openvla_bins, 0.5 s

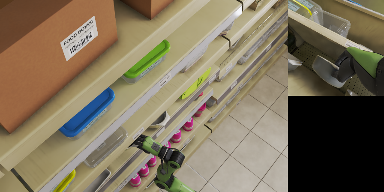R -48 236 1568, -76 -7 64, -46 -64 -62, 5, tips 16 36 123, 20 58 125, 5 56 125, -12 63 121. Camera 1579, -1 -52 -86

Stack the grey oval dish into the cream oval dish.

128 126 126 128 127 128 0 128 127 129 128 128 128 128 128 128 128 127 128
